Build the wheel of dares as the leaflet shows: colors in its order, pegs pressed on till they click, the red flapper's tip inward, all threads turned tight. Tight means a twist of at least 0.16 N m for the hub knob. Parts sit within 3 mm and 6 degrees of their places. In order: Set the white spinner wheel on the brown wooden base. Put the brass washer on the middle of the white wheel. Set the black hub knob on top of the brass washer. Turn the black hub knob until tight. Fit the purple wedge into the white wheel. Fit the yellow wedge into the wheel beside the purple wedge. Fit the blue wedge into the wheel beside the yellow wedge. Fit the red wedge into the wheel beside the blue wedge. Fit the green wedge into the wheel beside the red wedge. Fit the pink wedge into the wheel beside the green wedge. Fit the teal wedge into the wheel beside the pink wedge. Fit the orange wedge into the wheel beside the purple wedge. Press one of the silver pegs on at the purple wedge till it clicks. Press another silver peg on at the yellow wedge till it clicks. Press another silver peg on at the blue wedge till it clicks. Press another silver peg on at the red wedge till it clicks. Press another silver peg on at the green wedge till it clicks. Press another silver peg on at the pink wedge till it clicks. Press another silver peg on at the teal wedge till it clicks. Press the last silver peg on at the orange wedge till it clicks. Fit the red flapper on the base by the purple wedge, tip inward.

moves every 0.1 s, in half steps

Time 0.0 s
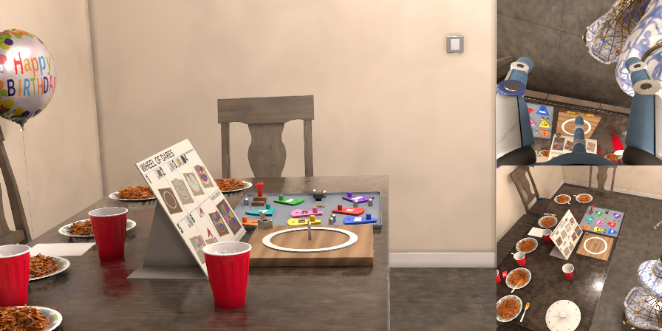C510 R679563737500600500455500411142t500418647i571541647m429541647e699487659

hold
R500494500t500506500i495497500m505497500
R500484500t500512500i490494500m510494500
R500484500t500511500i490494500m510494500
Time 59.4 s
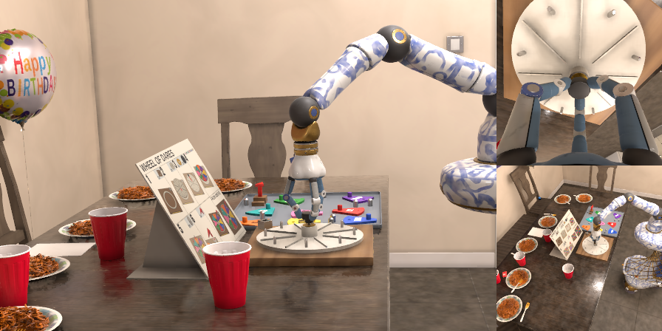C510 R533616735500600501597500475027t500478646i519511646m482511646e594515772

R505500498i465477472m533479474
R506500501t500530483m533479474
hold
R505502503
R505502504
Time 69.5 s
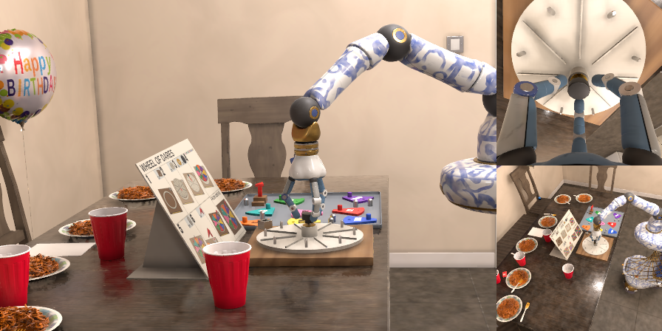C510 R533616735500600500597500476041t500472646i525515647m475514646e594514772

Ri493495500m507496501
Rt500508497i490494495m510494496
Rt500517491i478487486m523487486
R500500500t500528484i466480475m534480474
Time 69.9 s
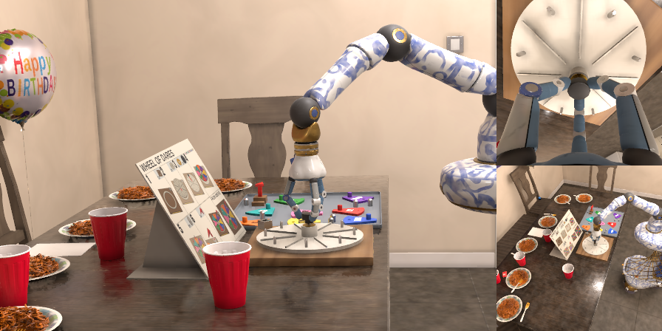C510 R533616735500600500597500476029t500477646i519511646m480511646e594515771

R500498500500512500500t500529482i465480473m535480472
R500498500500532500500t500529483
R500498500500558500500t500526485i468481477m532481476
R500498500500584500500t500520490i474485484m525484484
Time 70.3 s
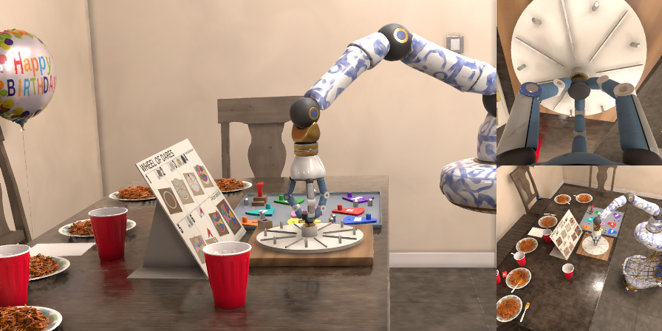C510 R533616735500600500589500454028t500478645i519511645m481512645e595514770

R500498500500600500500t500521490i474484483m526483483
R500498500500604500500t500524487i470483479m529481479
R500498500500604500500t500527484i467481475m532479475
R500498500500606500500t500528483i466480473m534479473
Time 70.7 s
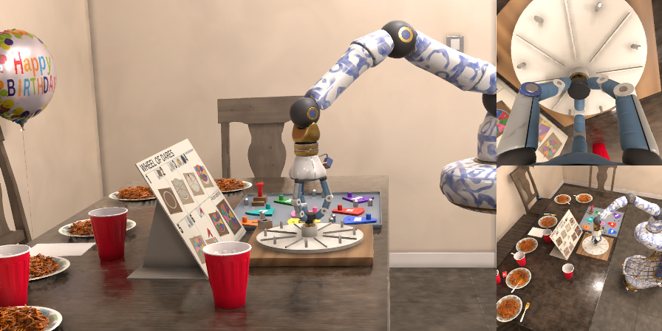C510 R533616735500600500524500403028t500478645i518511645m481512645e596512765

R500498500500606500500i466480474
R500498500501604498500
R502498501501604498500
R502498501502606501500
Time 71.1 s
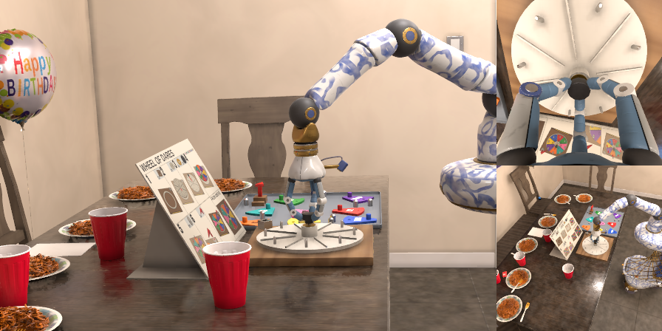C510 R533616735501600500449500414028t500478645i518511645m481512645e598512760

R502498501502606501500
R502498501500604500500
R502498501500604500500t500528484m533477473
R502498501500604500500
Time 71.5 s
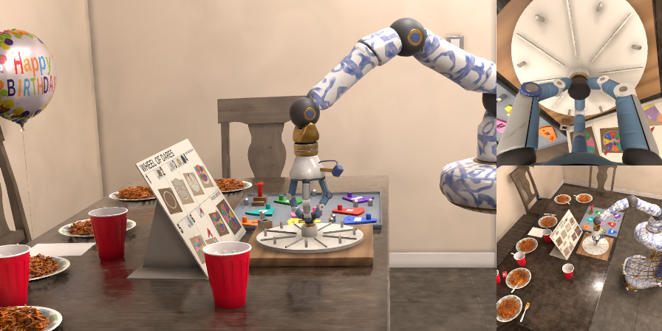C510 R533616735500600500403500475027t500478645i518511645m481512645e600511754

R502498501501606498500
R502498501501606498500
R502498501502604501500
R502498501502604501500
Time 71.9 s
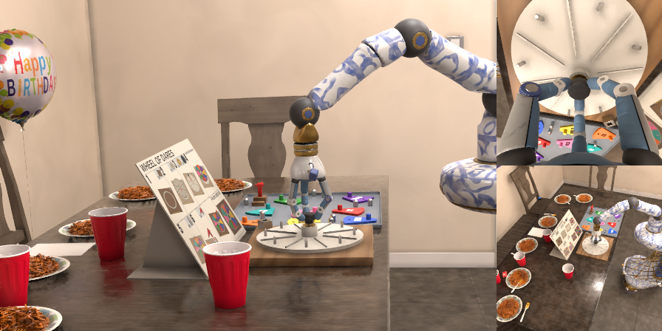C510 R533616735500600500413500550027t500478645i518511645m481512645e602512749

R502498501501606498500e511508467
R502498501501606498500
R502498501500606500500
R502498501502606501500
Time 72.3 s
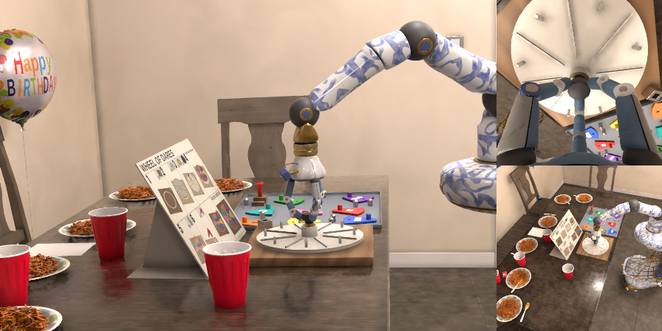C510 R533616735500600500474500597027t500478645i518511645m481511645e604513743

R502498501503604499500
R502498501501604498500
R502498501500592500500
R502498501500572500500
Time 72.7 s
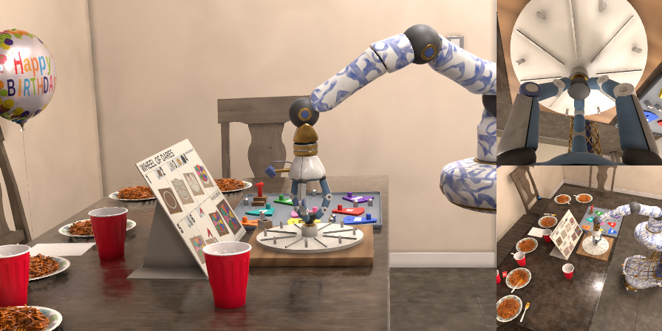C510 R533616735500600500537500593027t500478645i518511645m481511645e605515738

R503498499500546500500
R503498499500522500500t500526486i469481478m531479476
Rt500527485i468481476m532478475
Rt500528484i466480475m533477473
hold
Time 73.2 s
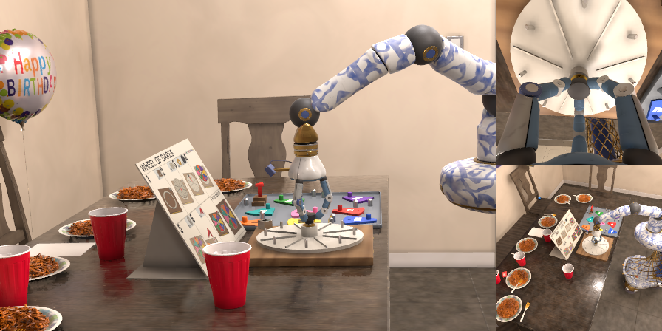C510 R533616735500600500557500582028t500478645i518511645m481511645e606516736

Rt500515493i481489490m519487489
Rt500500501i499500500m501500500
Rt500499500i501500500m499500500
Rt500499500i501501500m499501500
Rt500499499i501501499m499501499
Rt500498499i501501499m498501499
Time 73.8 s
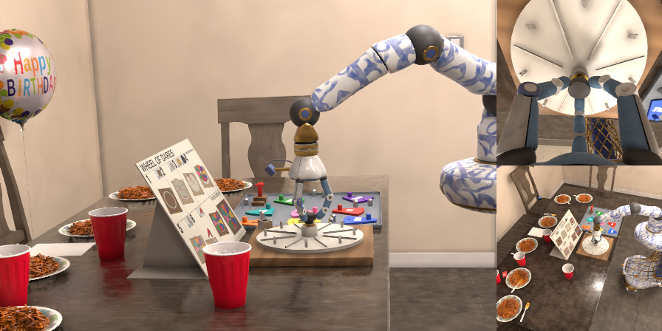C510 R533616735500600500556500583033t500475646i521513646m479513646e606516736

Rt500496500i502501500m497501500
Rt500498500i502501500
Ri501501500
Rt500499500i502501500m498501500
Rt500498501i503501501m497501501
R499500502i503501501m497501501
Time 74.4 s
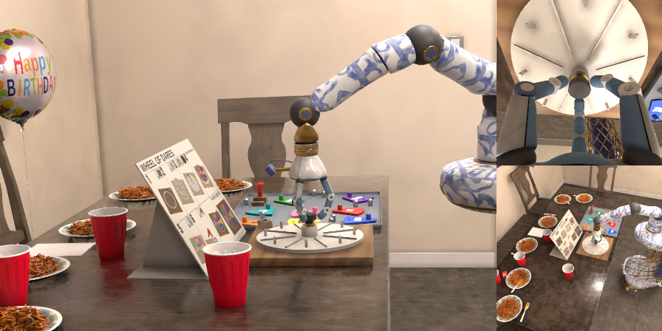C510 R533616735500600500556500583040t500472645i524514646m476514646e606516736

R499500502500488500500t500498501m498501501
R500500500500468500500
R500500500500440500500
R500500500500416500500t500499500
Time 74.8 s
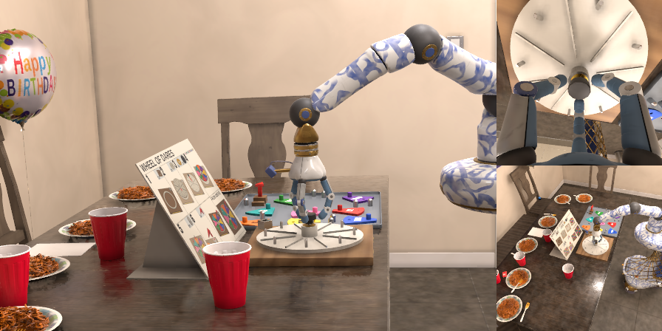C510 R533616735500600500535500594044t500470646i526515646m474515647e605515738

R500498500500402500500
R500498500500396500500
R500500500498394499500
R499500502498394499500
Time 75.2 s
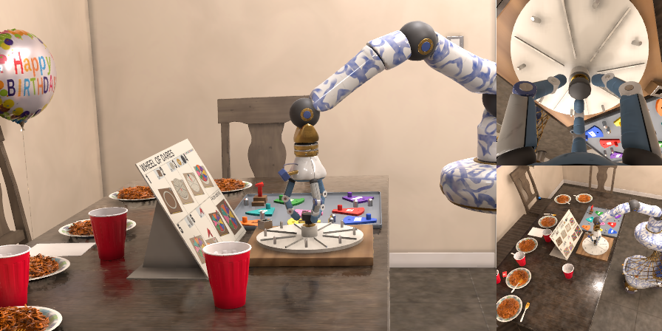C510 R533616735501600501461500592045t500469646i526515646m474515647e603513743

R499498502497396501500
R500498500500396500500
R502498501500396500500
R500500500498396499500e495496520
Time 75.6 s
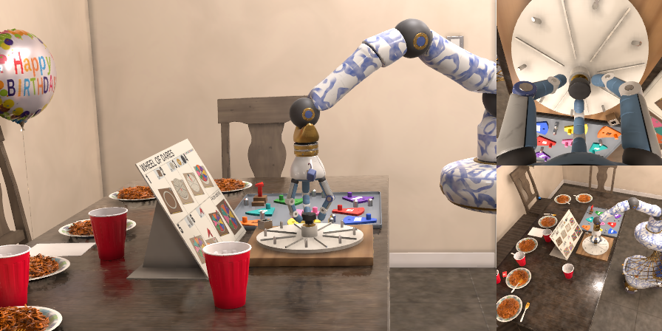C510 R533616735500600501408500538045t500469646i526515646m474515647e602512749

R500500500498396499500
R500500500500394500500
R500498500500396500500
R500498500500396500500
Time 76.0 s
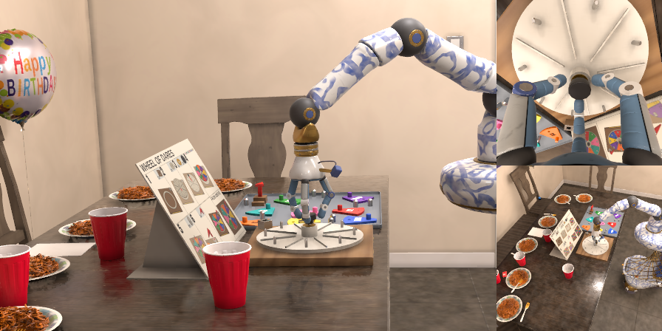C510 R533616735500600501407500463045t500469646i526515646m474515647e600511753

R500498500500396500500
R500500500500396500500
R500500500498394499500
R500500500498394499500
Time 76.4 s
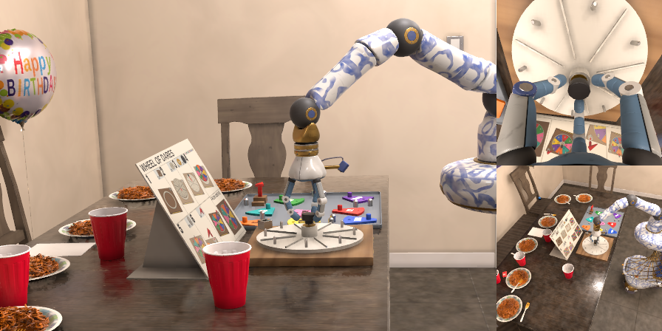C510 R533616735500600500460501408045t500469646i526515646m474515647e598511759

R500498500500396500500
R502498501500396500500
R502500501500396500500
R500500500500394500500
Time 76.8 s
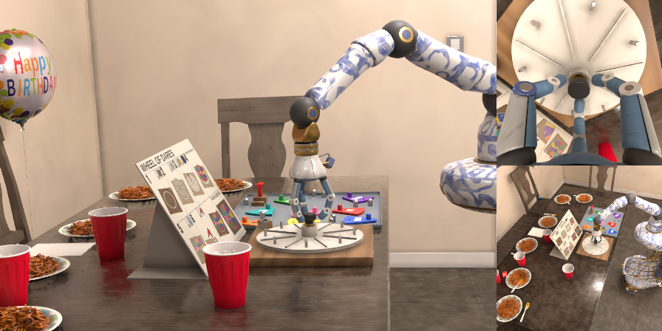C510 R533616735500600501536500407045t500469646i526515646m474515647e596512765

R500500500500394500500
R500500500498396499500
R499500502498408499500
R499500502500428500500
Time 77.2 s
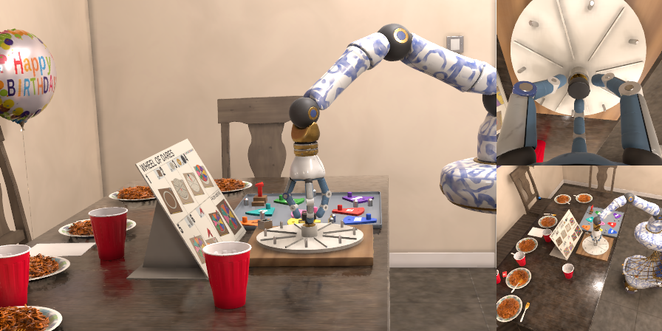C510 R533616735501600500586500450045t500469646i526515646m474515647e594514770

R500500500500454500500
R500498500500480500500
hold
hold
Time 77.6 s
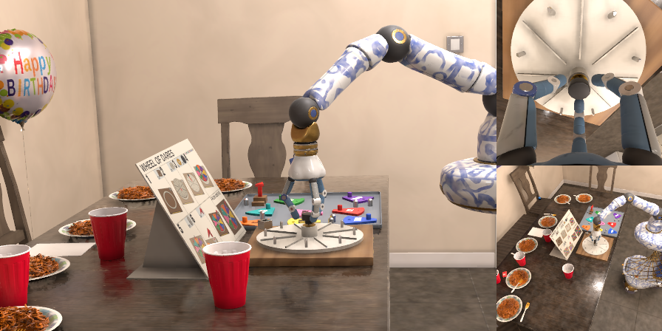C510 R533616735501600501597499476045t500469646i526515646m474515647e594515771

Rt500502500i498499500m502499500
Rt500508500i493496500m507496500
Rt500511500i490495500m510495500
Rt500507497i490495496m510494496
Rt500517492i478487487m523487487
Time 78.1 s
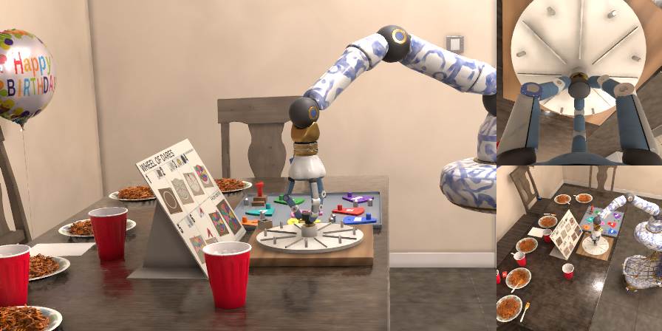C510 R533616735501600501597500476031t500476647i520512647m479512647e594515771

Rt500527484i466481475m534480474
R500498500499504502500t500529483i464480472m536479471
R500498500500522500500i465480473m536479472
R500498500500544500500t500528484
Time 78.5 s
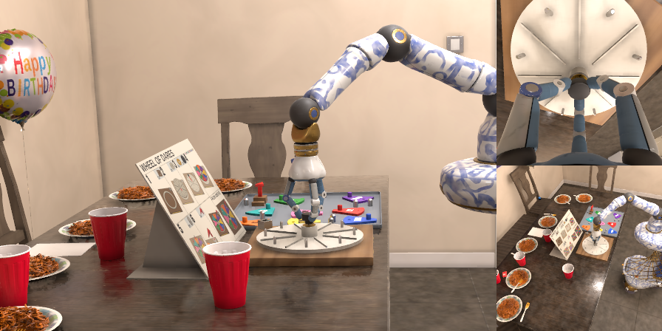C510 R533616735500600500595500469028t500478645i519510645m481511646e594515771

R500498500500572500500i465481473
R502498501500594500500
R502498501500602500500
R500498500502604501500
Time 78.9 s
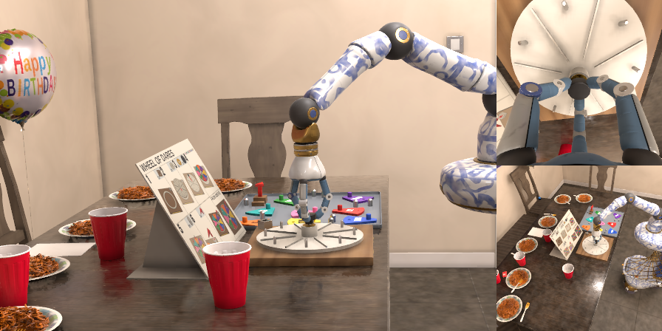C510 R533616735500600500559500419028t500478645i519510645m481511646e596513767

R500498500502606501500
R500498500500606500500
R502498501500606500500
R500498500500604500500
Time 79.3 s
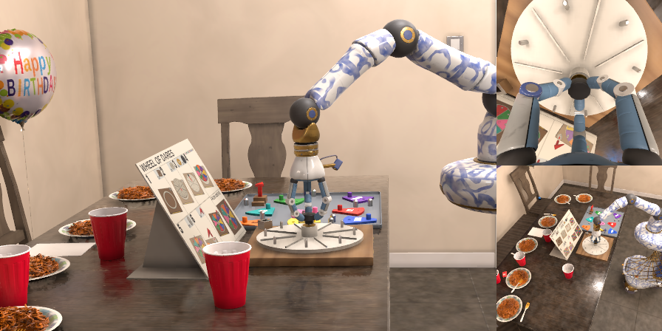C510 R533616735500600500485500401028t500478645i519510645m481511646e597512762

R500498500501604498500
R500498500501604498500
R502498501502606501500
R502498501502606501500
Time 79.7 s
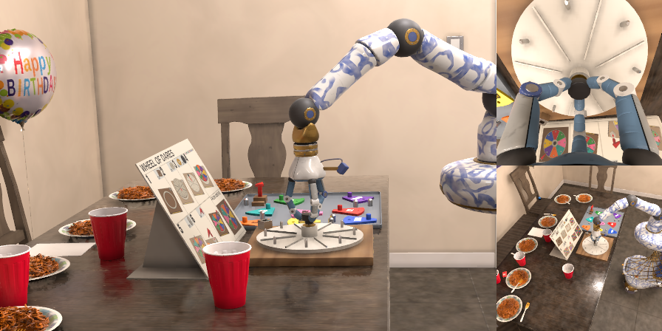C510 R533616735500600500420500440028t500478645i519510645m481512646e599511756

R502498501500606500500
R502498501500604500500
R502498501500604500500
R502498501501606498500
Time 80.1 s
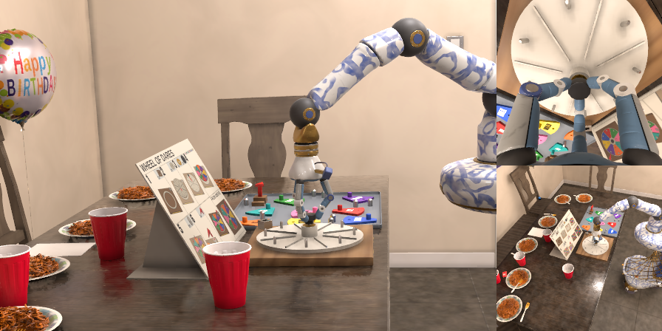C510 R533616735500600500401500513028t500478645i519510645m481512646e601511751

R502498501501606498500i464482473m535478472e511508466
R502498501502604501500
R502498501502604501500
R502498501501604498500
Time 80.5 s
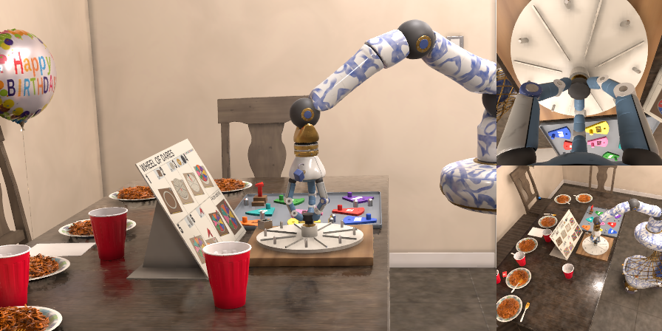C510 R533616735500600500439500579028t500478645i519511645m481511646e603513744

R502498501501604498500
R502498501500604500500
R502498501500606500500
R502498501500602500500
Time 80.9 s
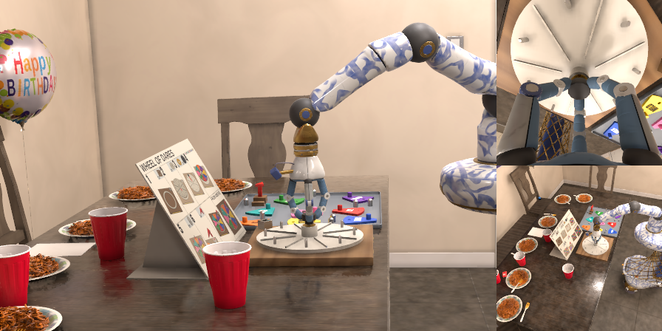C510 R533616735500600500502500600028t500478645i519511645m481511646e605515739

R502498501501584498500
R502498501501560498500
R502498501500532500500
hold
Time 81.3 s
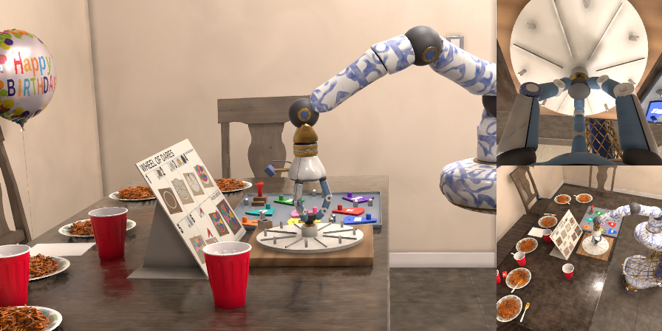C510 R533616735500600500556500583028t500478645i519511645m481511646e606516736

hold
Rt500521489i471486482m528482481
Rt500508497i489495495m510493495
Rt500499500i500500501m500501500
Rt500499500i501501500m499501500
Rt500499500i501501500m499501500
Rt500499499i501501499m499501499
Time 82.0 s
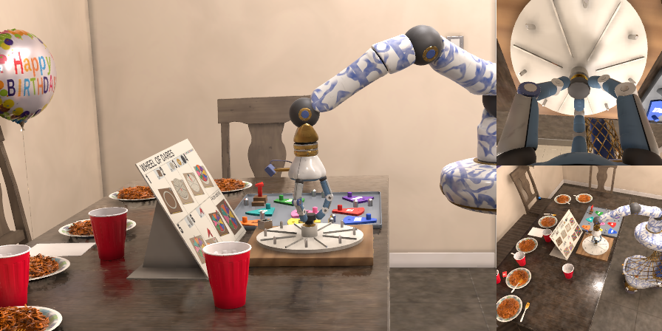C510 R533616735500600500556500583033t500475646i521512646m479512646e606516736

Rt500496500i504503500m496503500
Rt500494500i505504500m495503500
Rt500495501m496502501
Rt500498501i502501501
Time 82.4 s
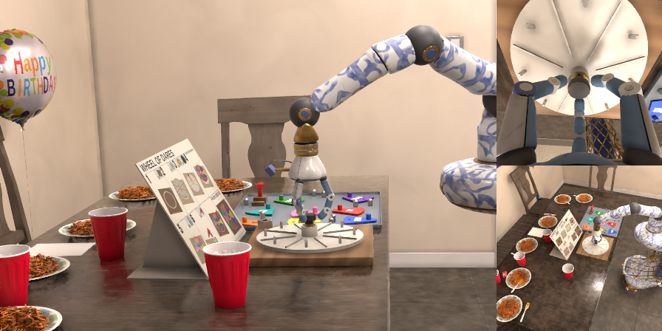C510 R533616735500600500556500583043t500470646i526515646m475515646e606516736

hold
R500500500m499500500
R500502500500496500500
R500502500500478500500t500499500
R500500500500456500500
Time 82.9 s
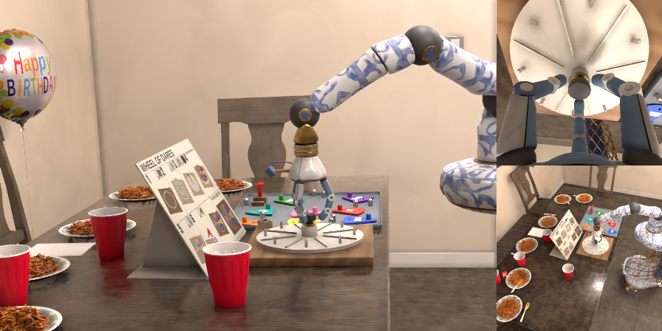C510 R533617735500600500546500589045t500469646i526515647m473515646e606516737

R502498501500428500500
R500498500500408500500
R500498500500398500500
R500500500500394500500
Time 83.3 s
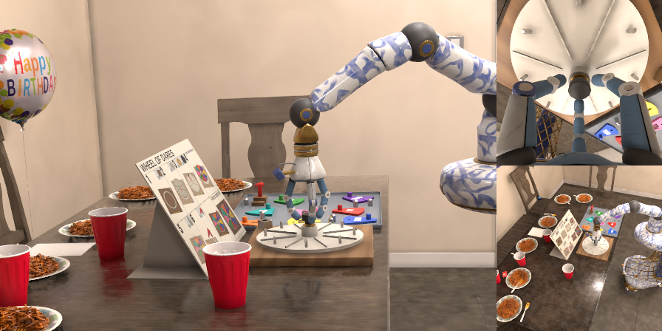C510 R533616735500600501480499598045t500469646i526515647m473515646e604514741

R500500500498394499500
R500498500498394499500
R499498502499396502500
R500498500499396502500
